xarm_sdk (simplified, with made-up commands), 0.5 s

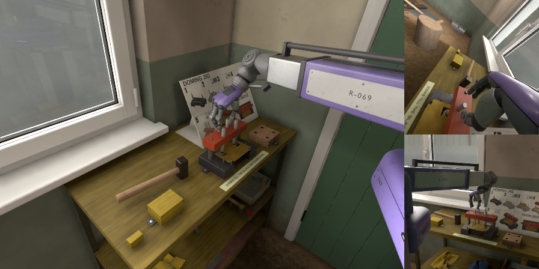R 541 -303 942, 3 0 -100, 66 75 1, 36, tips 15 22 122, 23 73 123, 6 73 123, -8 31 78, -18 33 70. Base. Camera 398 419 1367, 25 -80 -55, -95 -31 3
arm.set_servo_cartesian([541.1, -303.1, 941.6, 179.2, 1.2, 138.7])
arm.set_gripper_position(333)
arm.move_thumb(14.8, 21.9, 122.2)
arm.move_index(23.3, 73.4, 123.0)
arm.move_middle(6.1, 73.3, 123.2)
arm.move_ring(-8.5, 31.2, 78.1)
arm.move_little(-18.1, 32.5, 70.0)
base.move(0.0, 0.0, 0.0)

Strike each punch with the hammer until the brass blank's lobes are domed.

arm.set_servo_cartesian([568.4, -271.3, 949.0, 181.2, 1.4, 173.6])
arm.set_gripper_position(348)
arm.move_thumb(14.9, 20.8, 122.2)
arm.move_index(23.3, 74.1, 123.0)
arm.move_middle(6.0, 73.9, 123.2)
arm.move_ring(-8.5, 31.1, 77.5)
arm.move_little(-17.7, 32.7, 69.8)
